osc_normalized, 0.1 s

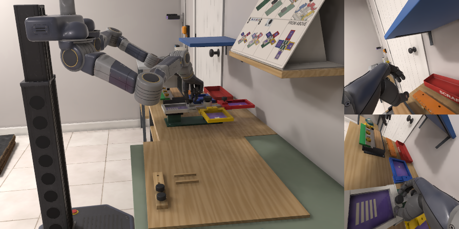R 539 -19 109, 0 0 -100, 67 75 0, 34, tips 15 23 124, 24 71 125, 6 72 125, -10 41 64, -22 40 57. L 562 434 158, 60 28 -75, -28 -80 -53, 33, tips 15 -23 124, 24 -71 125, 7 -71 125, -10 -41 66, -21 -39 60. Base. Camera 228 -1477 517, 14 94 -31, 99 -16 -2

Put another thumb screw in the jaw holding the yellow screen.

[0.003, -0.001, 0.027, 0.000, 0.000, 0.000, 0.29, 0.000, 0.000, 0.000, 0.000, 0.000, 0.000, 0.000, 0.000, 0.000, 0.000, 0.000, 0.000, 0.000, 0.000, 0.000, 0.000, 0.000, 0.000, 0.000, 0.000, 0.000, 0.30, 0.000, 0.000, 0.000, 0.000, 0.000, 0.000, 0.000, 0.000, 0.000, 0.000, 0.000, 0.000, 0.000, 0.000, 0.000, 0.000, 0.000, 0.000]
